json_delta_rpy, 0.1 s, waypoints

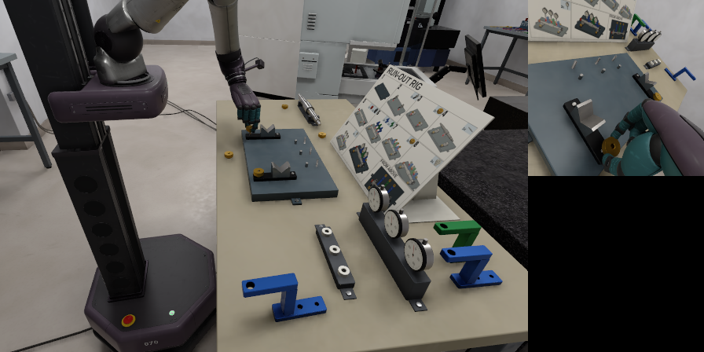R 401 -16 927, 0 0 -100, 35 -94 0, 11, tips 15 28 124, 16 64 126, 7 44 66, -10 40 59, -20 38 54. Base. Camera 236 -910 1331, 20 81 -55, 98 -21 4

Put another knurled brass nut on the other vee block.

{"arm": {"position": {"x": 0.2, "y": 0.9, "z": -6.0}, "rotation": {"roll": -0.2, "pitch": 0.7, "yaw": 0.1}, "grip": 0.00, "thumb": {"thumb_x": 1.9, "thumb_y": 16.7, "thumb_z": -4.8}, "index": {"index_x": 2.3, "index_y": -17.0, "index_z": -5.3}, "middle": {"middle_x": -0.1, "middle_y": 0.0, "middle_z": 0.7}, "ring": {"ring_x": -0.2, "ring_y": 0.2, "ring_z": -0.4}, "little": {"little_x": 0.2, "little_y": -0.3, "little_z": 0.2}}, "base": {"forward": 0.0, "left": -0.3, "turn_left": 0.0}}
